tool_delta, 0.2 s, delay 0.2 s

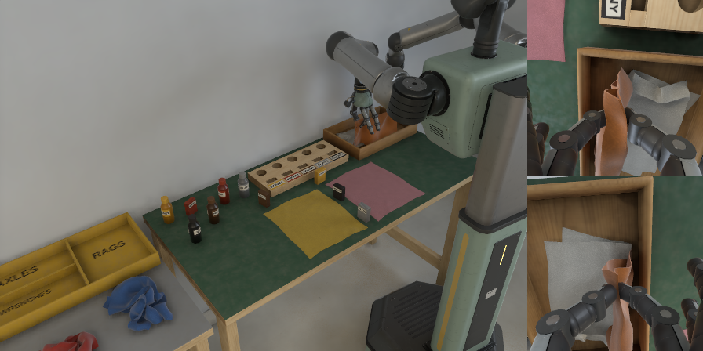R 504 953 1836, 3 100 -4, 57 -5 -82, 0, tips 0 -7 143, 23 78 145, 0 5 148, -23 77 145. L 350 951 1731, 2 100 -4, -57 5 82, 0, tips 0 12 146, 23 -89 140, 0 -5 147, -23 -78 145. Base. Camera 1083, -3 57 82, 100 6 0

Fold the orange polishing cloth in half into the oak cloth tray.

R500468523501500500500t500529481i500500500m500452458r500501500 L500533522499500500500t500465477i500499499m500547459r500500499 B500500500
